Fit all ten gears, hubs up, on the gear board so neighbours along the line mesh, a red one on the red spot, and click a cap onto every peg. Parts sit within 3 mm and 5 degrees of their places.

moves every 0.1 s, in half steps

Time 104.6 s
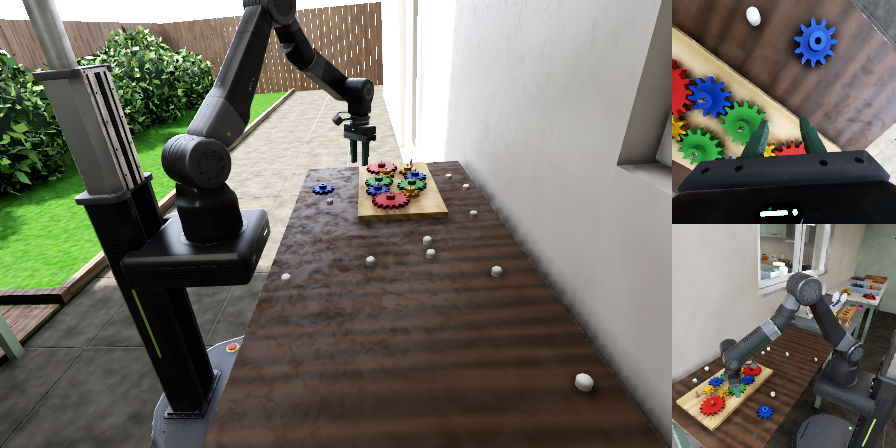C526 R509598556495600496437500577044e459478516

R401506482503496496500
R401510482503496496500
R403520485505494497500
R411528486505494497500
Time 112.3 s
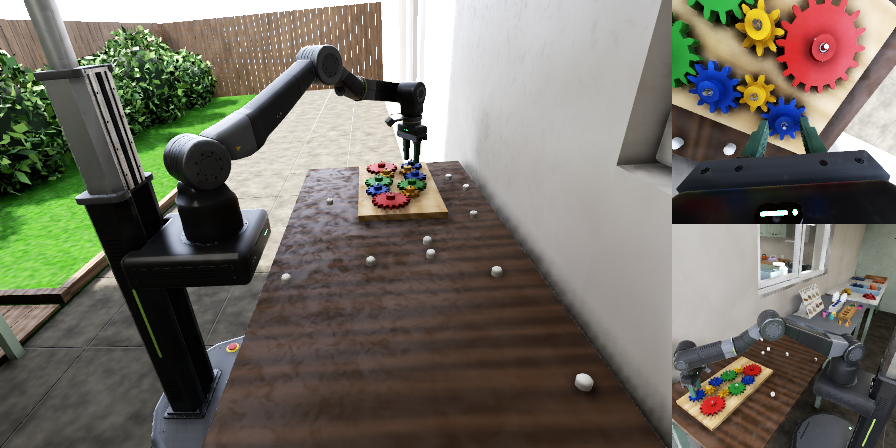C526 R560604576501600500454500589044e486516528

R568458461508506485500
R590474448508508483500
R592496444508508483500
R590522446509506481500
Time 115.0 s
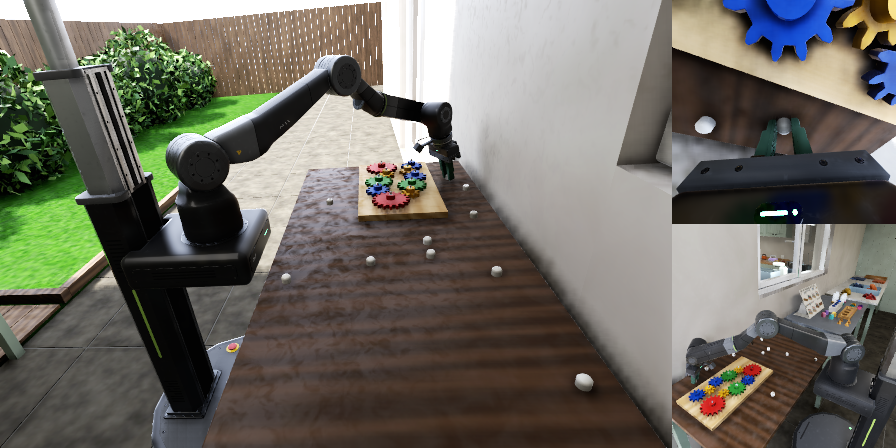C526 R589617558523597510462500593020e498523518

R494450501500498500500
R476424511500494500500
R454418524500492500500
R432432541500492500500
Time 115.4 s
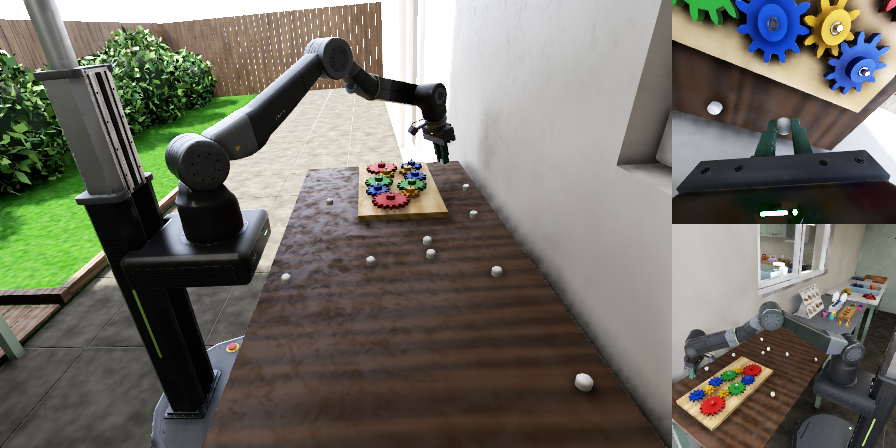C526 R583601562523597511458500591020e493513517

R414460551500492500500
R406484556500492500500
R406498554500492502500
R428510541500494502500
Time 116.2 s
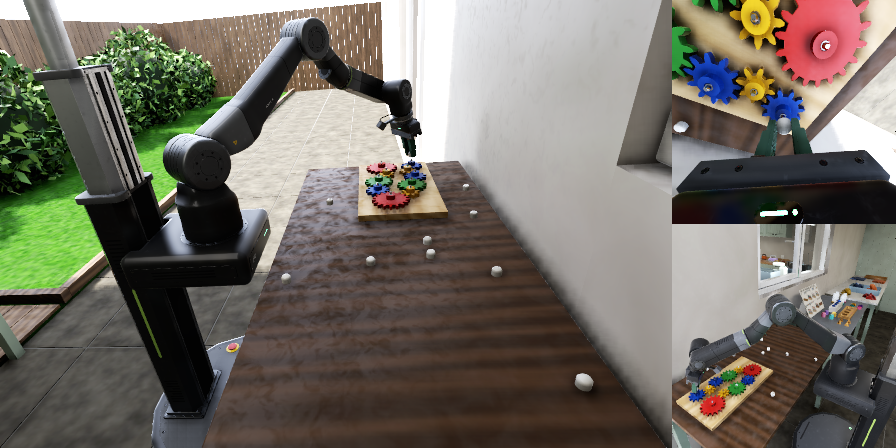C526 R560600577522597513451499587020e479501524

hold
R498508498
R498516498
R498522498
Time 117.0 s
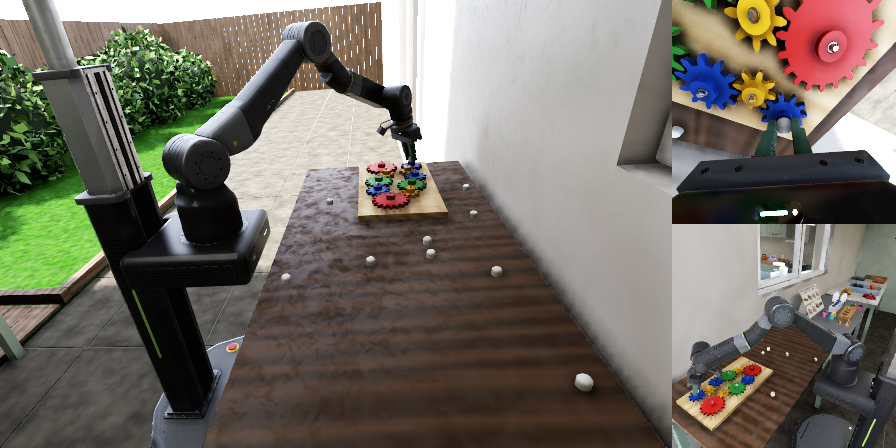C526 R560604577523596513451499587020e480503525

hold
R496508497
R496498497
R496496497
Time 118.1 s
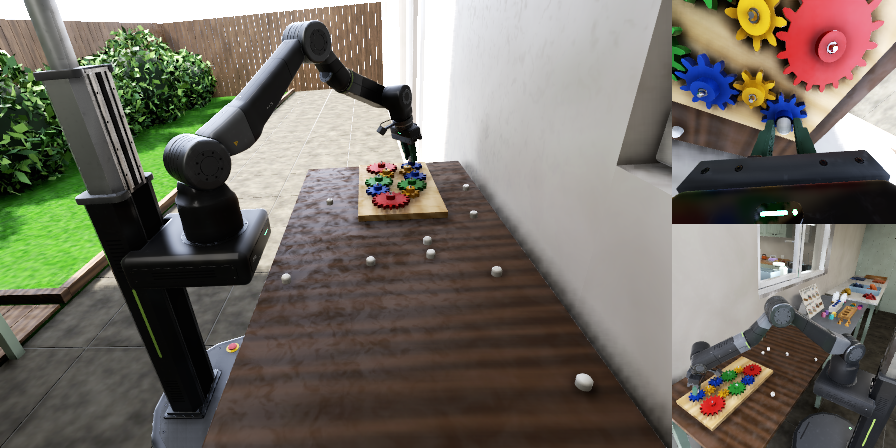C526 R560604577522597513451500587037e480502524

R498498500
R500500500
hold
hold
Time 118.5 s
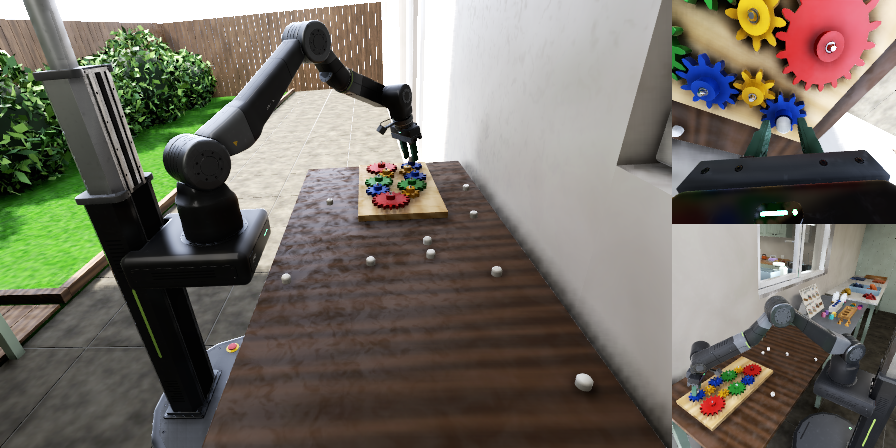C526 R560604577522597513451499587038e480502524

R501478494500502500500
R508460487500504502500
R529458462500508502500
R553470437498514502500
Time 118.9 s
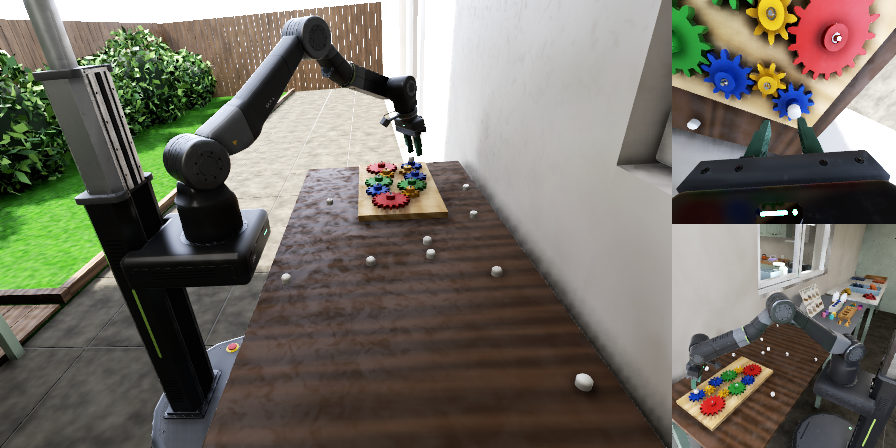C526 R564597571522597511455499589038e480500522

R565484422497516504500
R568496418497516504500
R568500416499516504500
R568502416499516504500
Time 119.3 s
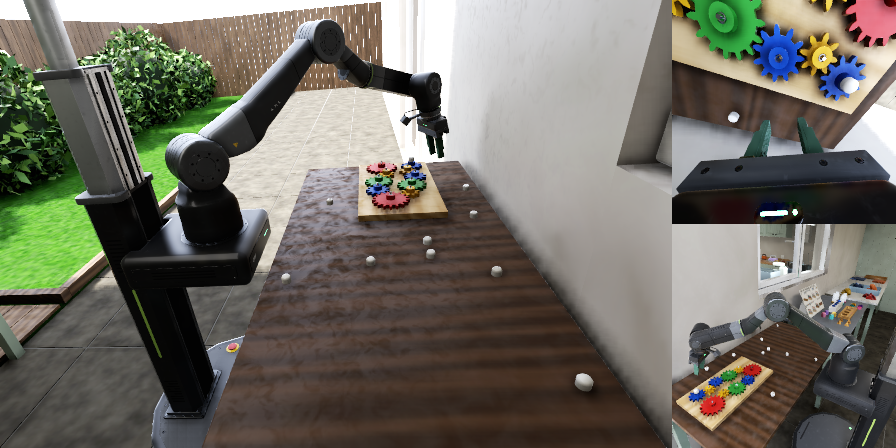C526 R579595554520598508467499594038e489503514

R568510416497516504500
R567518420498516502500
R561534426498516502500
R554548433500516502500
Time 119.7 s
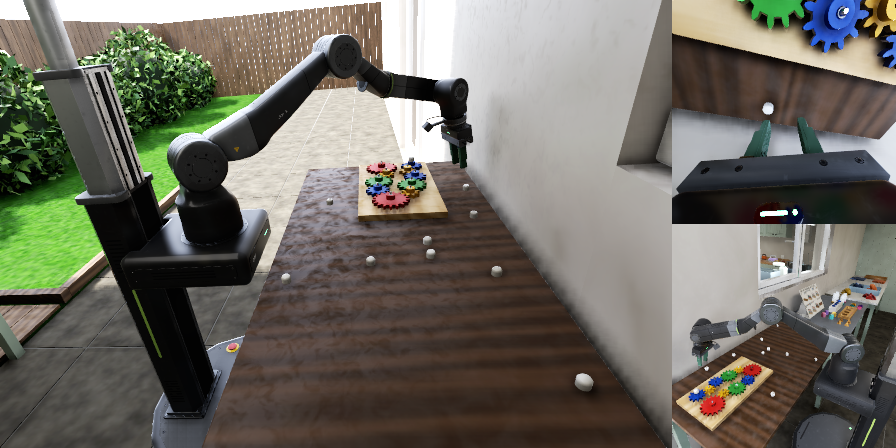C526 R593601537518598504478500598038e499511508

R535552454500512502500
R515544478500508502500
R503524494
hold
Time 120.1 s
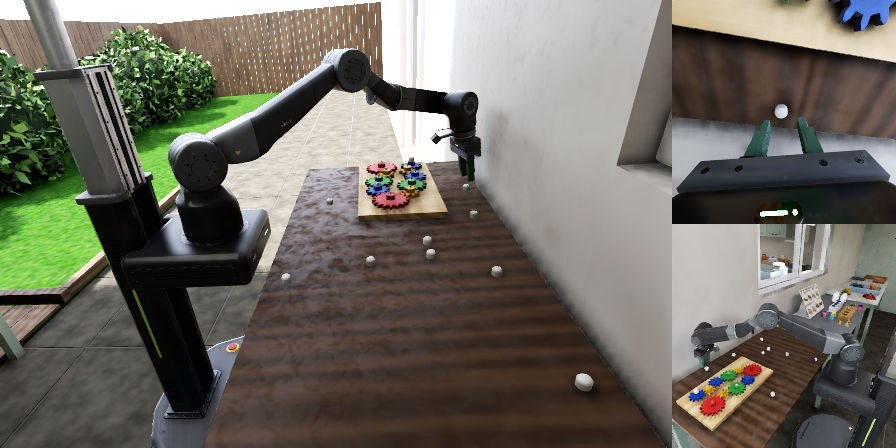C526 R597608533517599503483500599038e504520506

hold
hold
R495526495
R493550491
R495548491
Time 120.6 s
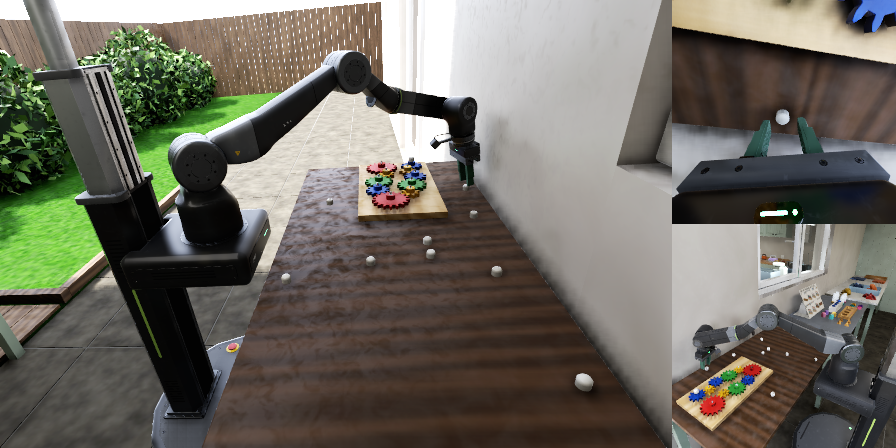C526 R596614532517599503483500599038e505521506

R499528496
hold
hold
R498500500500500500462
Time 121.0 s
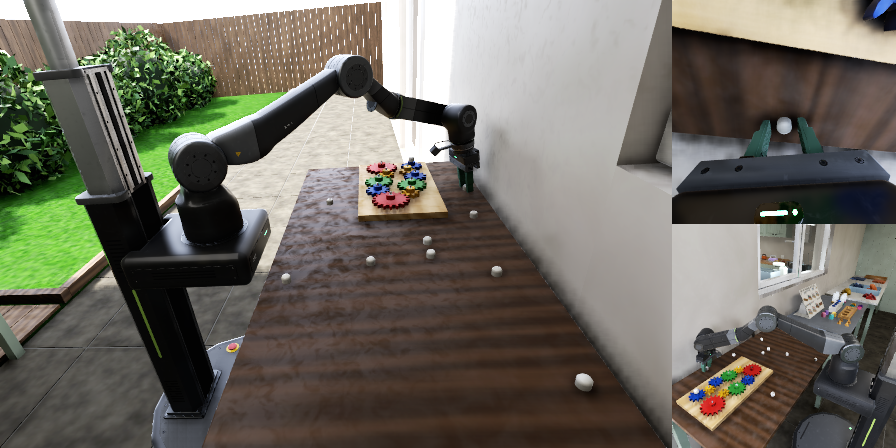C526 R596617532517599503483500599038e505523506

hold
hold
hold
hold
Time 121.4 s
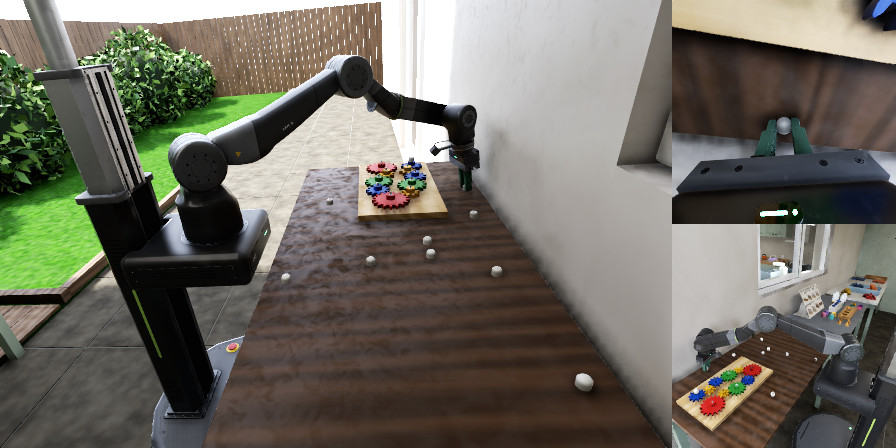C526 R596617532517599503483500599020e505523506

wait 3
R496478497
R494454501500498498500
R480428511500494500500
R462420525500490500500
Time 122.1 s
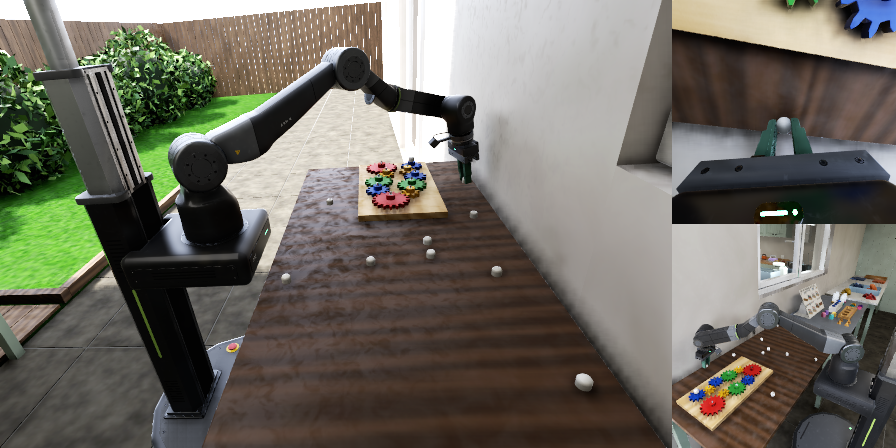C526 R596611533517598503482500598020e503517506

R444428539500488500500
R429448549500488500500
R419470558500488502500
R415482559500488502500
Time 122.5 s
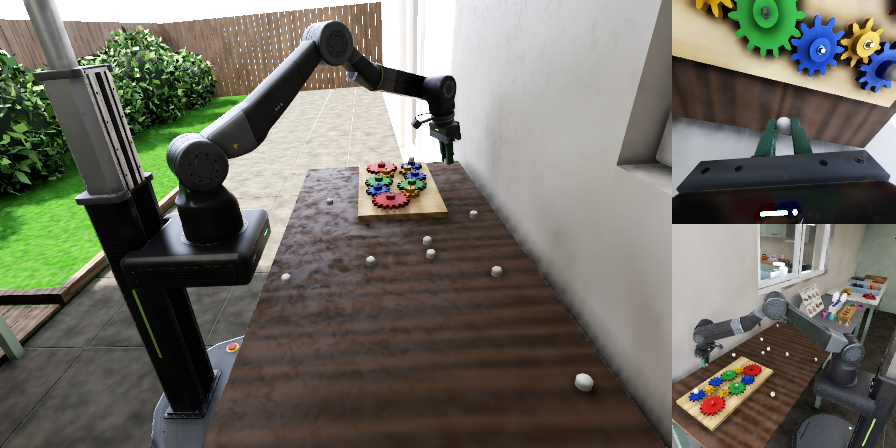C526 R581597544517598505472500596020e493503509

R413492561500488500500
R413496561500488500500
R413504561500488502500
R417510557502488502500
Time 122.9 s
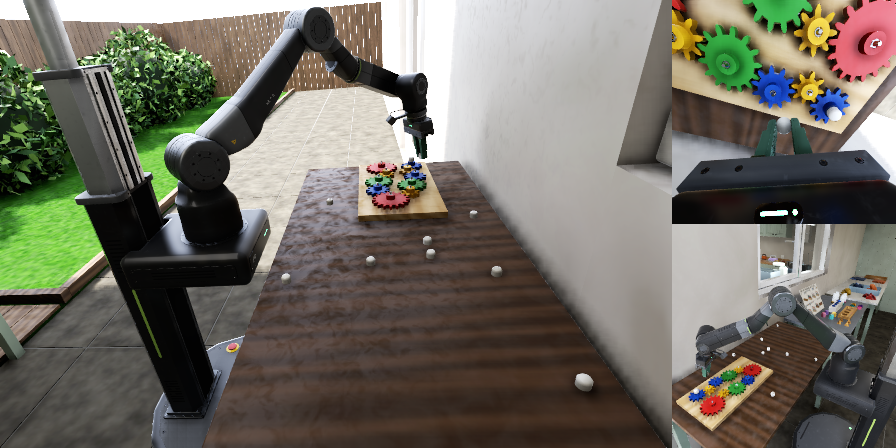C526 R565596556516599506465500594020e482495515

R440520540502490500500
R467526520500494500500
R487522506
hold
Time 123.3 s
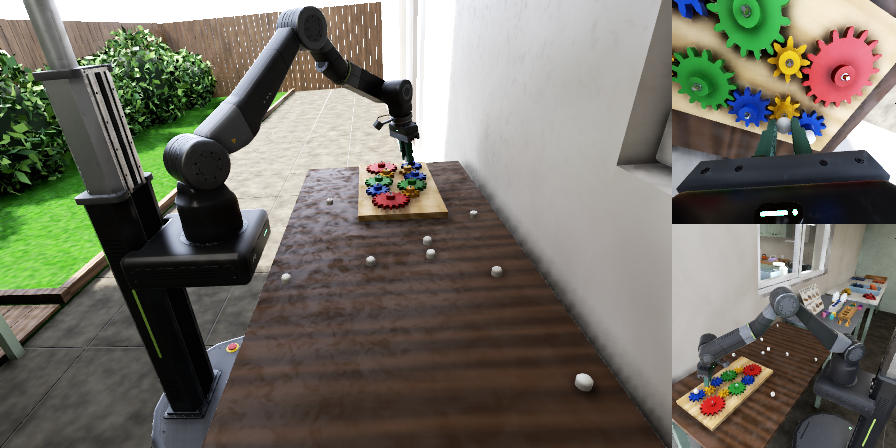C526 R554601563515599507459500591020e478495519

hold
hold
hold
R498508498
R498518498
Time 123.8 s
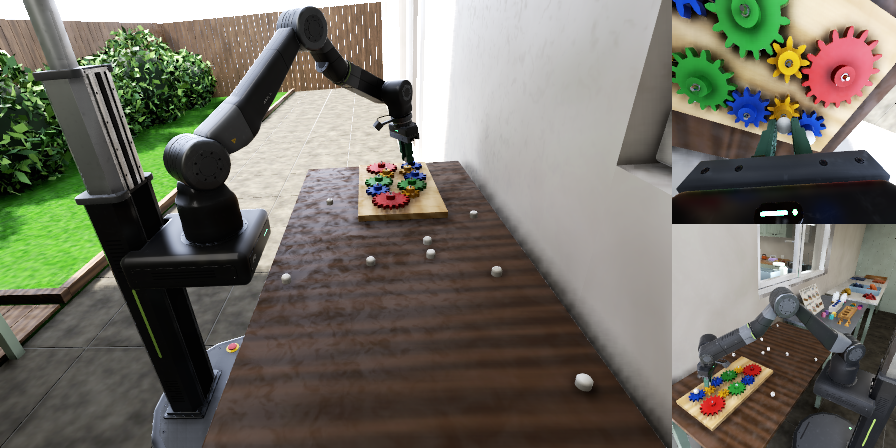C526 R554601563515599507459500591020e479495519

R498522500
R498520500
R498520498
R498518498
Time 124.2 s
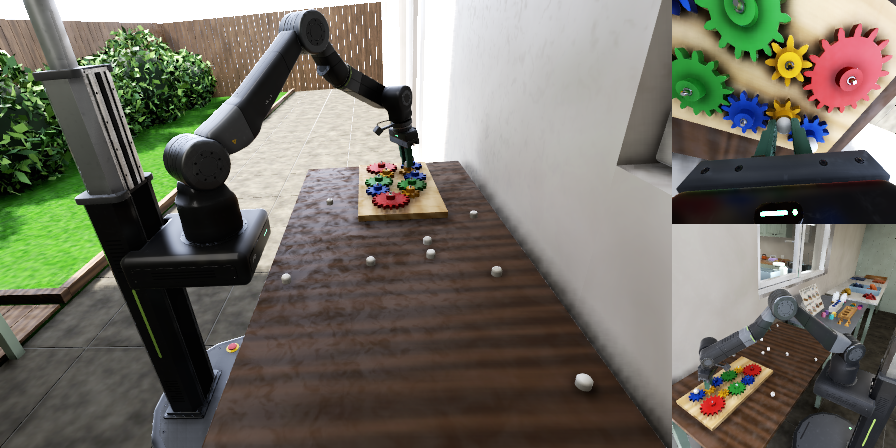C526 R554605563515599507459500591020e480497520

R498518498
R498516500
R498506498
R498498498
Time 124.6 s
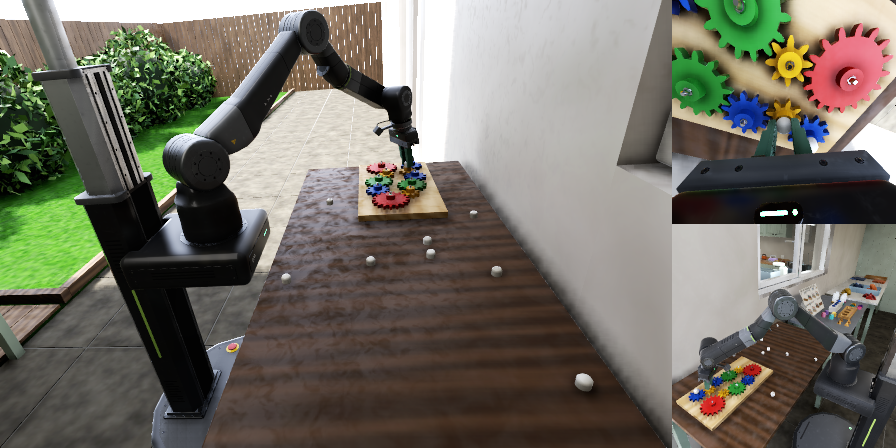C526 R554605563515599507459500591020e480497520

R498496498
hold
hold
R498494500502498500518
hold
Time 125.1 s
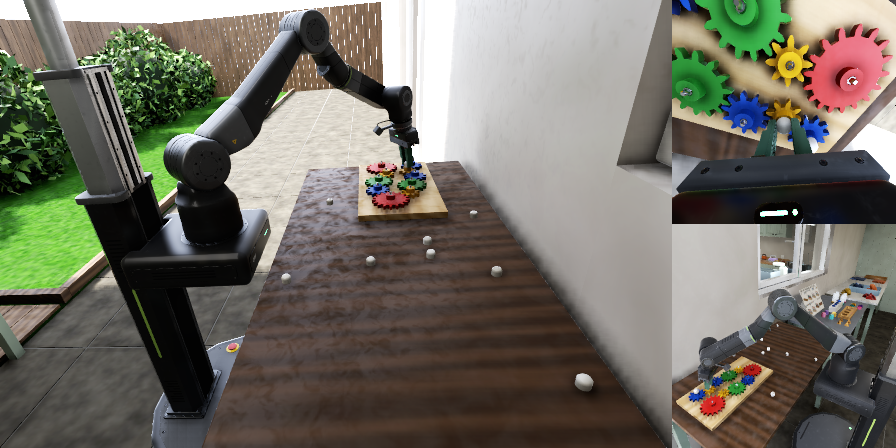C526 R554605563515599507459500591020e479496519

R498494500500500500500
hold
R496500497
hold
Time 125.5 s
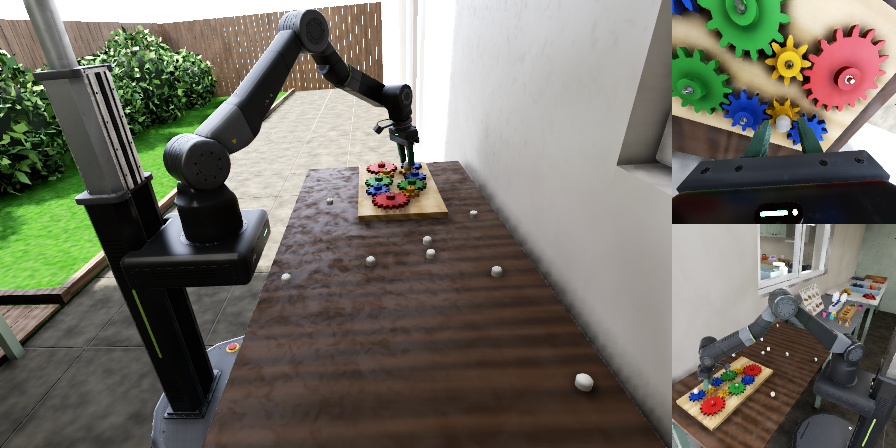C526 R554604564515599507459500591038e479496519

hold
R498500498
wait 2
R499478494
R504458484500502500500
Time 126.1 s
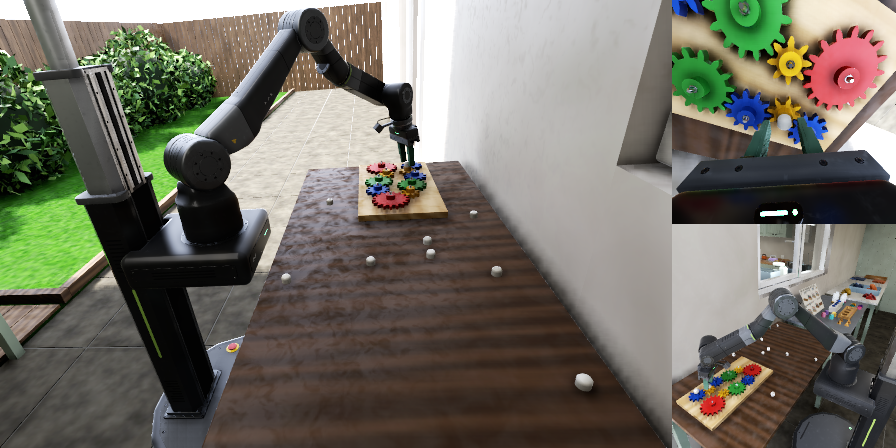C526 R555601563515599507459500591038e479495519

R519456450500506502500
R534472416497508506500
R542486397497510506500
R543494395497510506500
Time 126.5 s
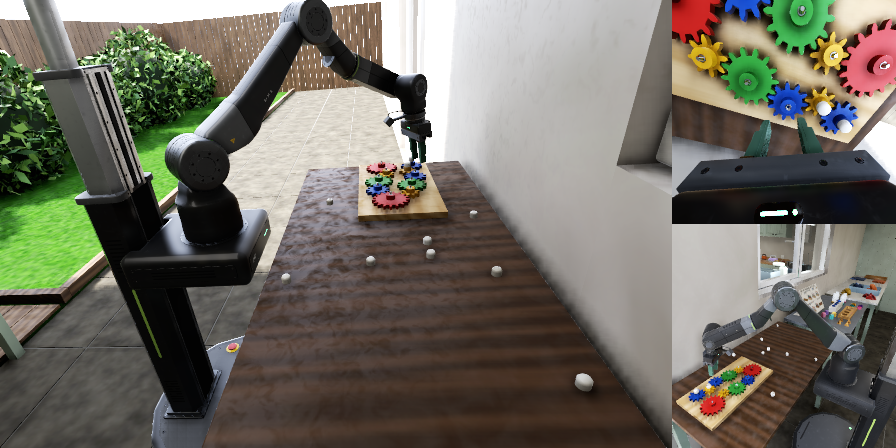C526 R562596545512599505465500594038e482491510

R541500395497510506500
R543502395497510506500
R543502395499510504500
R543500393499510504500
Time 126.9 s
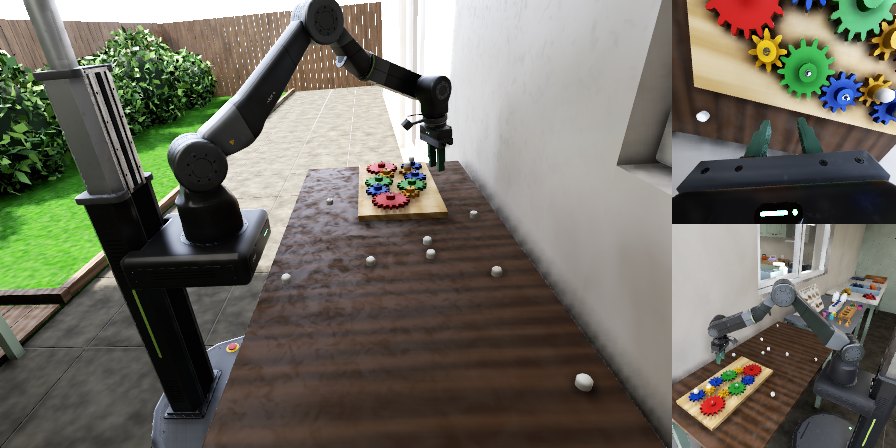C526 R571596523508600503472499596038e489491500

R541500393497508506500
R543504395497508506500
R542510397497510506500
R540518397497510506500
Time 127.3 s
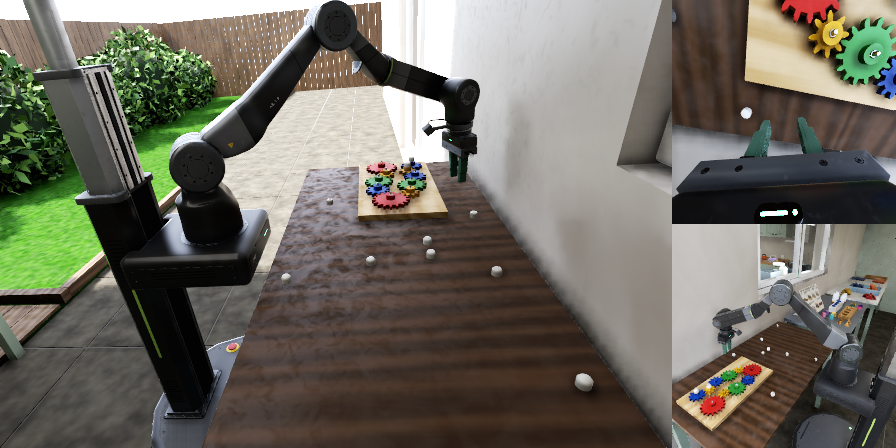C526 R581597500504600501478500598038e497495489

R540534402499510506500
R534548414499510504500
R522552442497508504500
R508544473
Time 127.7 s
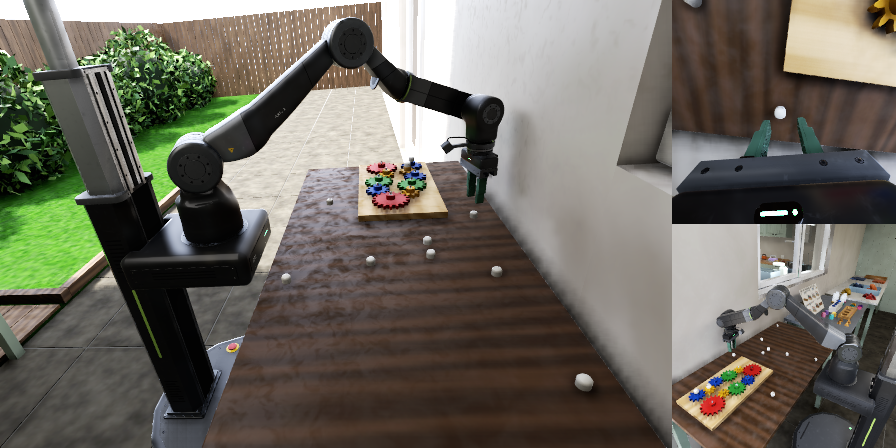C526 R587607485500600500485500599038e505504481

R501526492500502500500
R498510498
hold
hold
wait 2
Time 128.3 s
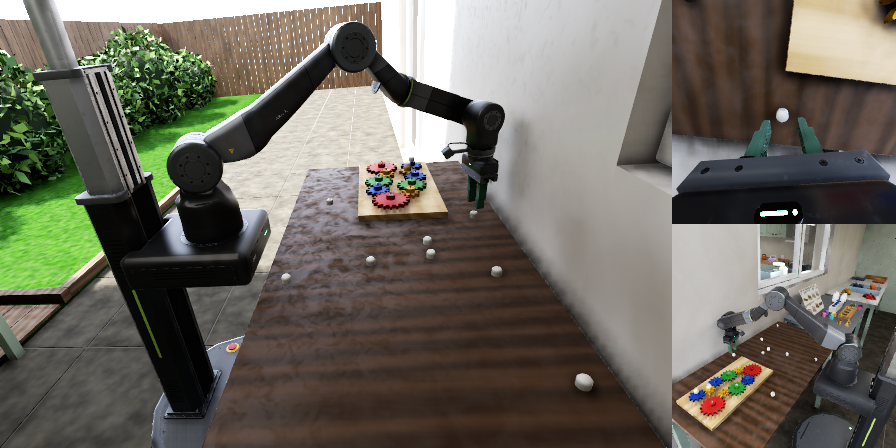C526 R587609484500600500485500599038e507506481

R495526495
R493550493
R495548495
R496528497
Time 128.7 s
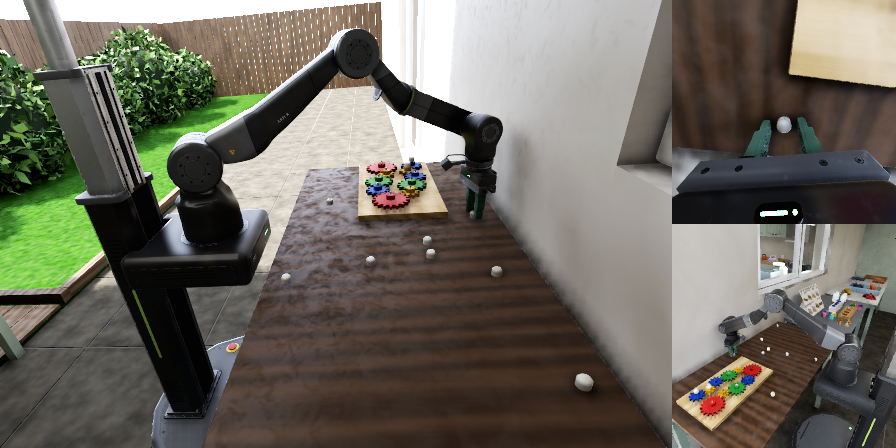C526 R587617484500600500485500599038e508509481

R496512497
hold
hold
R498500500500500500462
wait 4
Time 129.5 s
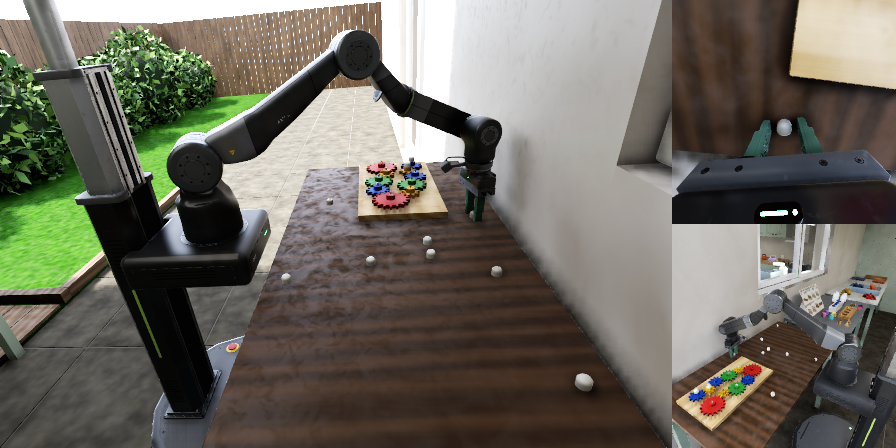C526 R586618484500600500485500599038e509510481

hold
hold
hold
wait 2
R498480500
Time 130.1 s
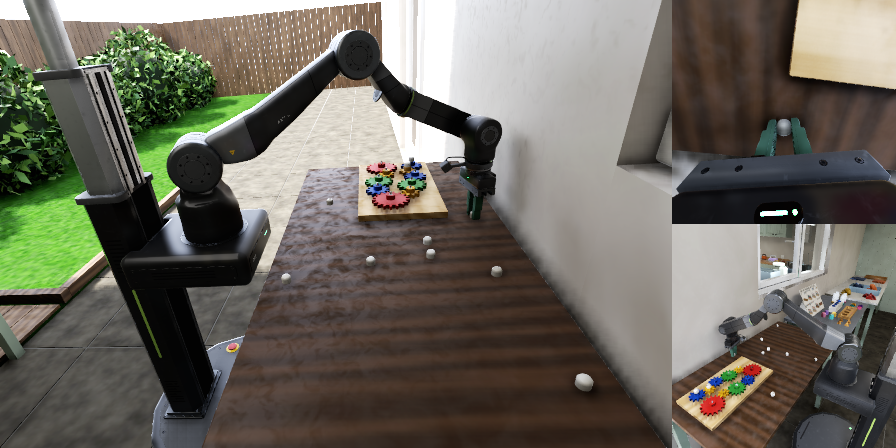C526 R586618484500600500485500599020e509510481

R497456504500498500500
R490432517500496500500
R481424536500494500500
R472430559500492500500
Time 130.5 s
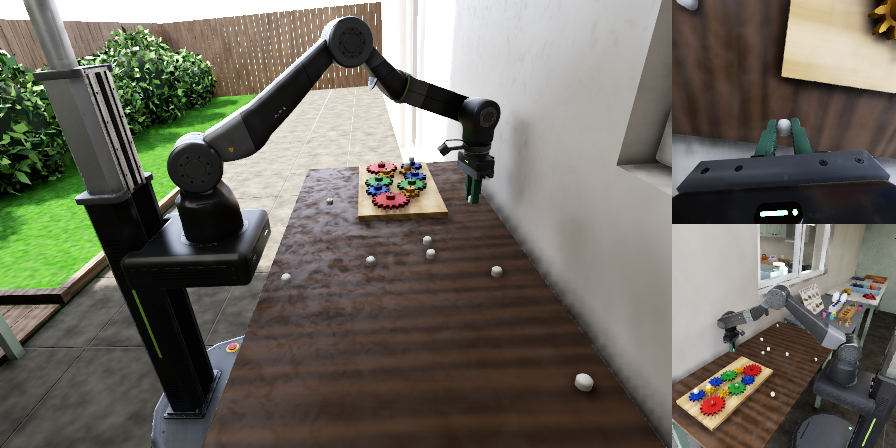C526 R585605488500600500482500598020e504502483

R466450574500490500500
R460468583500490502500
R459480589500492500500
R457490591500492500500
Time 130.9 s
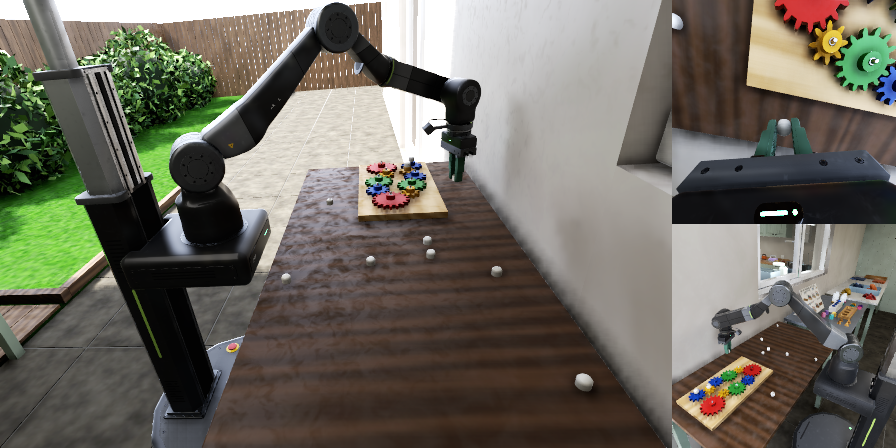C526 R577597505500600500476500597020e497495491

R457496591502492500500
R457498591502492500500
R458500589500492500500
R458502589500492500500
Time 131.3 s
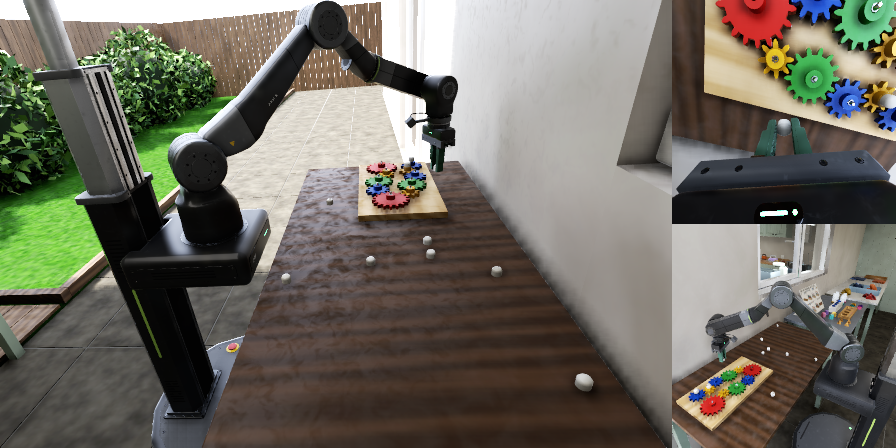C526 R568596525500600500470500595020e491494501

R457502591502492500500
R457506591502492500500
R460510585500492500500
R472520559500492500500
